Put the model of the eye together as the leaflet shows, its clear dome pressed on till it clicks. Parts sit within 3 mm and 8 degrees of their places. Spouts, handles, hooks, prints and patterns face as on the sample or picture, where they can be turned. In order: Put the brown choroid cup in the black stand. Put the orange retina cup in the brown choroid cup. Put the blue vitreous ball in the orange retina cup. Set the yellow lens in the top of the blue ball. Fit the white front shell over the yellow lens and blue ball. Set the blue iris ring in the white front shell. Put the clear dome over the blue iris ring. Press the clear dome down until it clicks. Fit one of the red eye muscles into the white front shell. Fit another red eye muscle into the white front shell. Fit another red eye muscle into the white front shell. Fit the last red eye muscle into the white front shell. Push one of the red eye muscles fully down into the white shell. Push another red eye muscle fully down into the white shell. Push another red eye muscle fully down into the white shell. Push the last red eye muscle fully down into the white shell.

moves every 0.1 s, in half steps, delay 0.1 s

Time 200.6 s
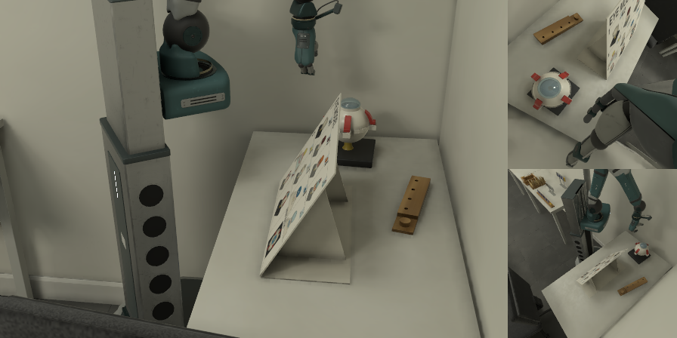C528 R535659694518580558477560424041t515488623i521548621m505540564e472536665

Ri501508503m500499504
Ri501527507m500501524
Ri501545505m500526553
Ri500546499m499559554
Ri499531496m499557534
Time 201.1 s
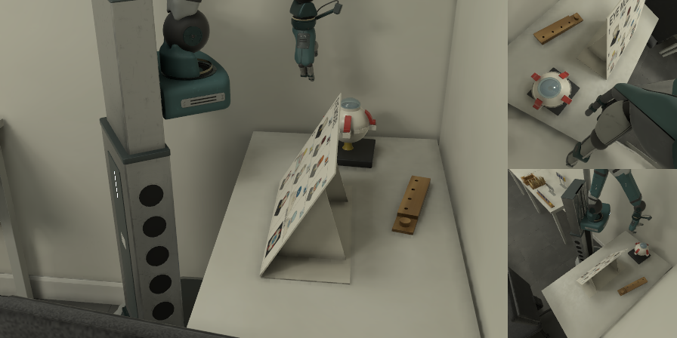C528 R535659694518580558477560424074t515488623i522591628m505563617e472536665

Rm499538508
Rm500519500
hold
hold
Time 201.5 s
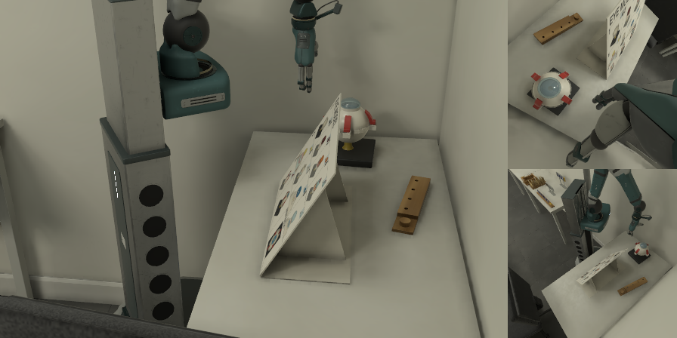C528 R535659694518580558477560424096t515488623i521605624m504603626e472536665

hold
hold
hold
hold
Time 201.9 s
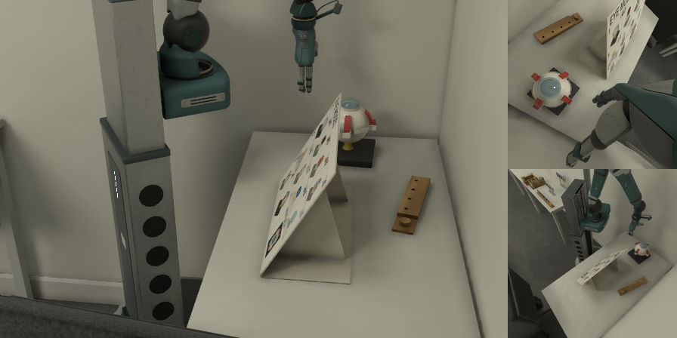C528 R535659694518580558477560424096t515488623i521605624m504606626e472536665

hold
hold
hold
hold
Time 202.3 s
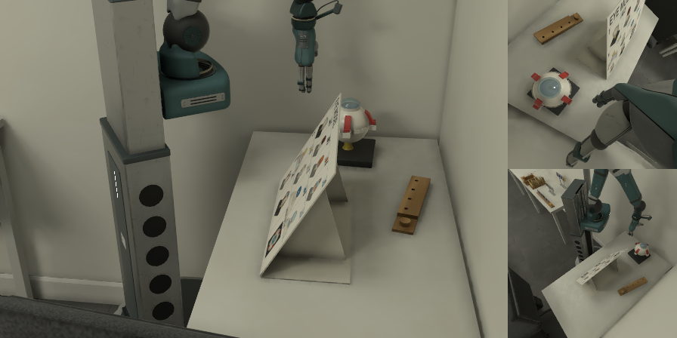C528 R535659694518580558477560424096t515488623i521605624m504606626e472536665

hold
hold
hold
hold
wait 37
done
